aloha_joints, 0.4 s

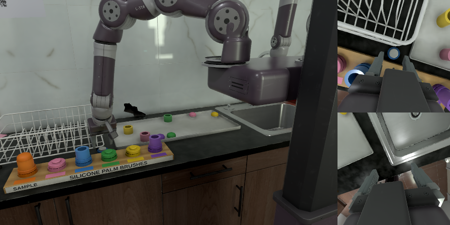R joints 12 8 54 112 -6 -1 6, 327 -244 201, 12 -3 -99, -21 -98 0, 94. L joints 57 65 23 81 -69 -21 22, 376 528 61, 45 6 -89, 14 -99 0, 54. Torso joints 921. Base. Camera -492 554 451, 89 -32 -31, -34 -94 -2
[0.986, 1.141, 0.399, 1.415, -1.198, -0.374, 0.382, 0.58, 0.209, 0.135, 0.935, 1.953, -0.103, -0.011, 0.104, 1.00, 0.921, 0.000, 0.000, 0.000]

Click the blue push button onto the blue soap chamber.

[0.960, 1.245, 0.376, 1.324, -1.190, -0.366, 0.401, 0.58, 0.209, 0.136, 0.934, 1.954, -0.104, -0.011, 0.104, 1.00, 0.921, 0.000, 0.000, 0.000]
